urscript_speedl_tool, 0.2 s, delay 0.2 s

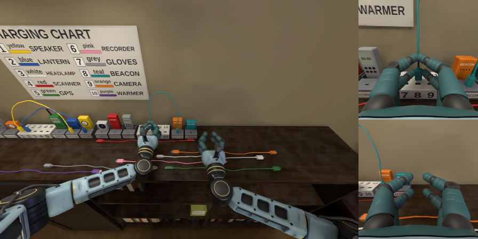R 126 467 388, 0 1 100, 100 -1 0, 17, tips 19 -17 131, 19 17 131, -19 17 131, -19 -17 131. L -133 487 479, 1 -3 100, 100 -1 -1, 0, tips 19 4 130, 19 -5 131, -19 -12 130, -19 14 131. Base. Head 0 43. Camera 576, 0 68 73, 100 0 0

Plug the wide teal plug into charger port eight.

speedl(in_tool([0.000, 0.000, 0.000, 0.00, 0.00, 0.00]), a=5) # right
rq_move(215) # right
set_thumb([0.000, 0.000, 0.000]) # right
set_index([0.000, 0.000, 0.000]) # right
set_middle([0.000, 0.000, 0.000]) # right
set_ring([0.000, 0.000, 0.000]) # right
speedl(in_tool([-0.014, 0.000, 0.001, 0.00, 0.00, 0.00]), a=5) # left
rq_move(255) # left
set_thumb([0.000, 0.000, 0.000]) # left
set_index([0.000, 0.000, 0.000]) # left
set_middle([0.000, 0.000, 0.000]) # left
set_ring([0.000, 0.000, 0.000]) # left
set_base([0.000, 0.000, 0.00])
set_head([0.00, 0.00])
